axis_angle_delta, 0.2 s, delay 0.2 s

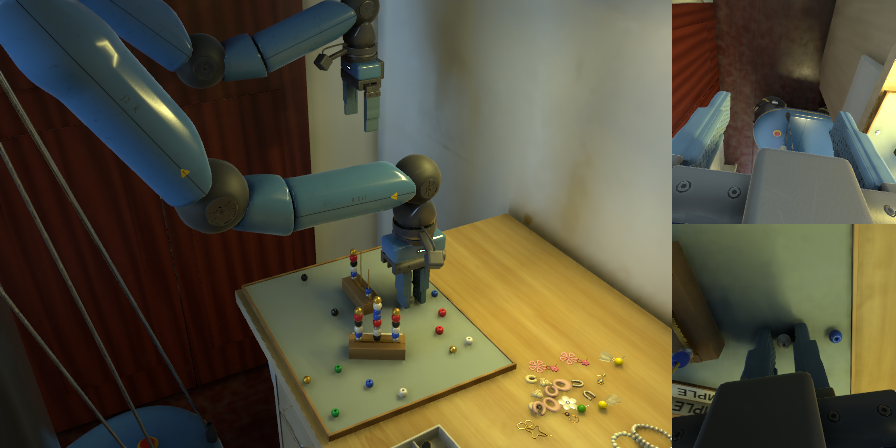R 569 -181 22, 0 0 -100, 100 5 0, 20. L 645 204 197, 0 0 -100, 0 -100 0, 94. Base. Camera 141 -957 695, 30 80 -51, 93 -37 -3

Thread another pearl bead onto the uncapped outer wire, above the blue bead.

right position: 0.0 0.0 0.2; gripper: 0.8
base: 0.0 0.0 0.0
